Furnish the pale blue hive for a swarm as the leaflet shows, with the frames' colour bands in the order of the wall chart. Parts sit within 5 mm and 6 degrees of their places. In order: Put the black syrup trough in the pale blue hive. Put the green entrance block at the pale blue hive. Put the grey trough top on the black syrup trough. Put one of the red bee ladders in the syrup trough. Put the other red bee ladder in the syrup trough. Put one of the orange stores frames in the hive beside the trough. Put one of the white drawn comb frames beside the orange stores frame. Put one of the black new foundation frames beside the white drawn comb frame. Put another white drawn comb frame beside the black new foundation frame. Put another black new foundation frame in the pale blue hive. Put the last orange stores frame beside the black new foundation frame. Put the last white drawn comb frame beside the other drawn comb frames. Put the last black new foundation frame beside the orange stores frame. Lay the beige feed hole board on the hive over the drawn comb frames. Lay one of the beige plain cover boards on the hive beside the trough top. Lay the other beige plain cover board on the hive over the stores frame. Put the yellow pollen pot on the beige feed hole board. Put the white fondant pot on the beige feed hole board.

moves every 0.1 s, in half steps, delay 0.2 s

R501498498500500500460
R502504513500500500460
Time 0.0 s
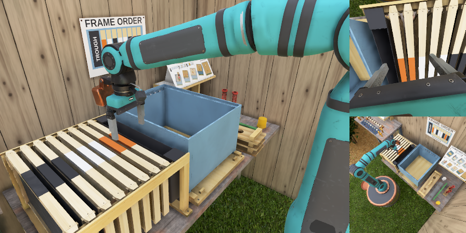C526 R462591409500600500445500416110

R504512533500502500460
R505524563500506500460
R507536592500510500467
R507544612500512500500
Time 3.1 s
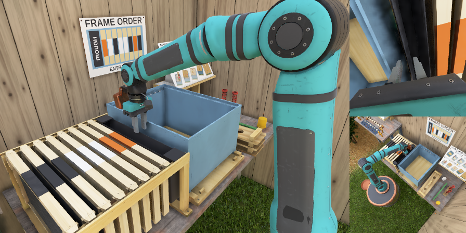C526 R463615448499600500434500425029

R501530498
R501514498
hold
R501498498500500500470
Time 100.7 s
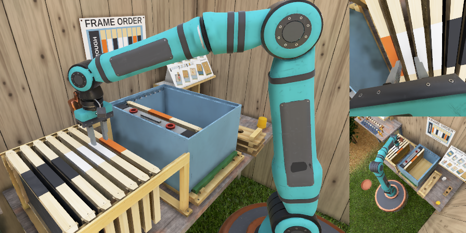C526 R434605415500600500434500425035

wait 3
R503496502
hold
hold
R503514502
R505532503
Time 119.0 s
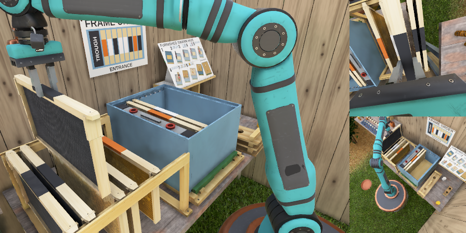C526 R416549395499600499434499425026

R598482626
R600490627
R602496628
R602498628
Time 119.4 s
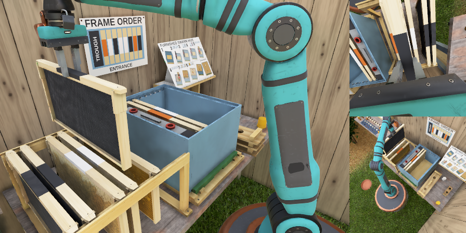C526 R429544413500600500435499424026

R601500630
R601500630
R601500630
R602500628500502500500
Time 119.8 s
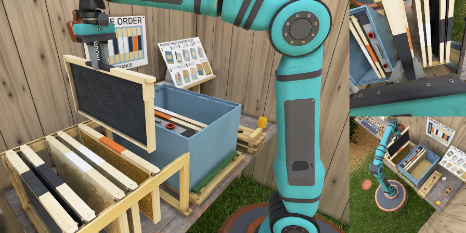C526 R444544433500600500435500424026

R602500628
R599500629
R599502629
R599502629
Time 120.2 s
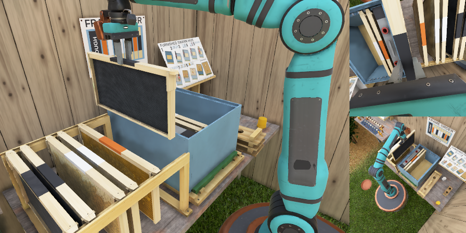C526 R459545453500600499434499425026

R599502629
R602502628
R600504627
R598508626
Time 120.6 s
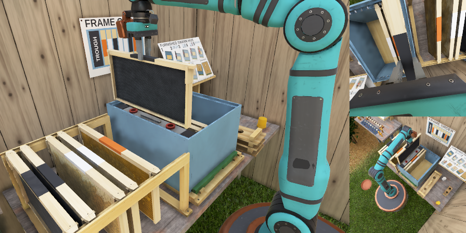C526 R474545472499600499434499425026

R589510614
R577514595
R556514567
R536512542
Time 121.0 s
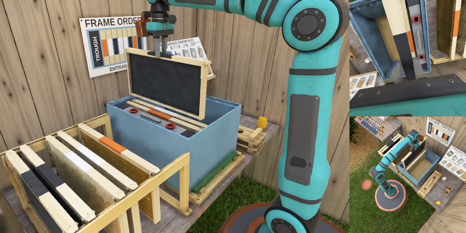C526 R490547493499600499434499425026

R519508523
hold
hold
hold
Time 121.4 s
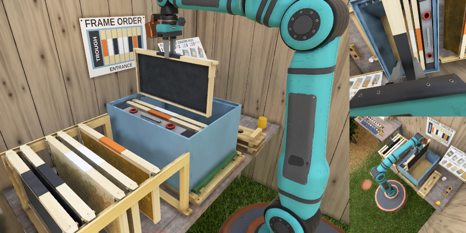C526 R494549499500600500434499425026

R501496498
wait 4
R500496493
hold
hold
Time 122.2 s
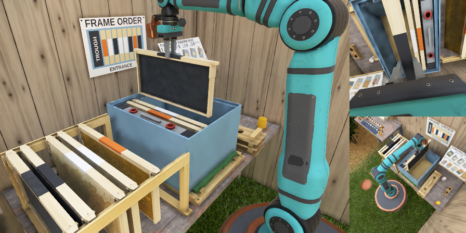C526 R494550499500600500434499425026

hold
hold
R501514498
R501538498
R499574497
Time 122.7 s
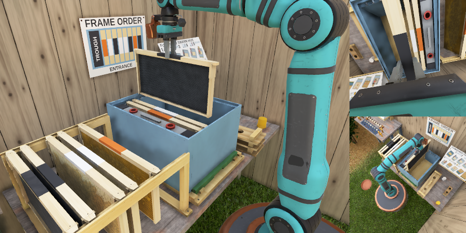C526 R494550499500600500434499425026

R499602497
R500622496
R500632496501498498500
R500634496
